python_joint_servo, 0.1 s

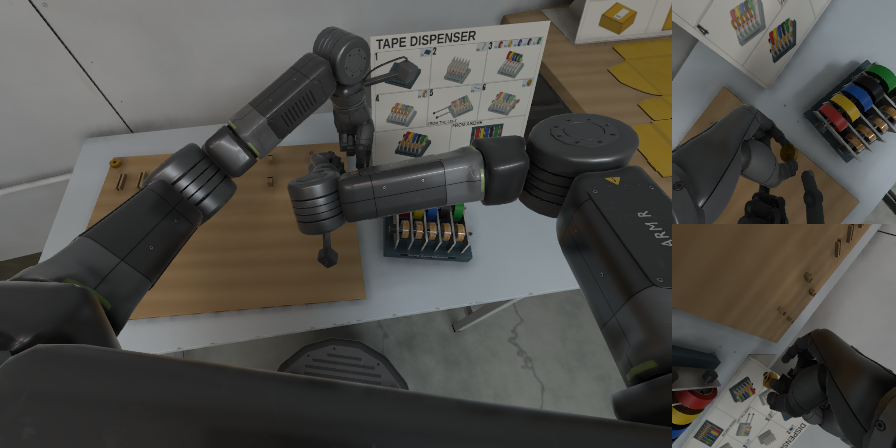R joints 80 5 -103 104 24 -94 7, 464 26 152, 68 -60 -41, 41 78 -47, 31, tips 15 15 124, 16 79 126, 6 44 75, -10 40 66, -21 39 59. L joints 63 7 -50 68 58 -101 43, 492 6 140, -64 -12 -76, -77 15 62, 12, tips 15 -27 124, 15 -62 126, 6 -45 62, -10 -43 56, -22 -42 51. Torso joints 298. Base. Head 7 58. Camera 79 9 622, 50 7 -87, 12 -99 0
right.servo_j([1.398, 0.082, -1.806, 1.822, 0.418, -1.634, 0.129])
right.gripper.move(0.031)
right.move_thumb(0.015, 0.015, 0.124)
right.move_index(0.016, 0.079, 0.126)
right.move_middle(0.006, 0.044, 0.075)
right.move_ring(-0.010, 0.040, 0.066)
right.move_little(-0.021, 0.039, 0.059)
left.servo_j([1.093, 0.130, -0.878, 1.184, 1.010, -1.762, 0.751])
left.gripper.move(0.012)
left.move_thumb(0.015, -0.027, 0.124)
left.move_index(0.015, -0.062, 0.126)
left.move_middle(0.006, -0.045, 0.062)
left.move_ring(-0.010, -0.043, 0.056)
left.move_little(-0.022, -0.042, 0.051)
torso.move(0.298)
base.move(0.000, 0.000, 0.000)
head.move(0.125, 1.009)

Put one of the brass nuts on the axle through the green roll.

right.servo_j([1.397, 0.084, -1.806, 1.819, 0.416, -1.629, 0.129])
right.gripper.move(0.028)
right.move_thumb(0.015, 0.018, 0.124)
right.move_index(0.015, 0.076, 0.126)
right.move_little(-0.022, 0.039, 0.060)
left.servo_j([1.094, 0.129, -0.878, 1.183, 1.010, -1.762, 0.751])
left.gripper.move(0.000)
left.move_thumb(0.017, -0.041, 0.120)
left.move_index(0.017, -0.048, 0.121)
left.move_ring(-0.010, -0.044, 0.055)
left.move_little(-0.021, -0.041, 0.051)
head.move(0.122, 1.008)
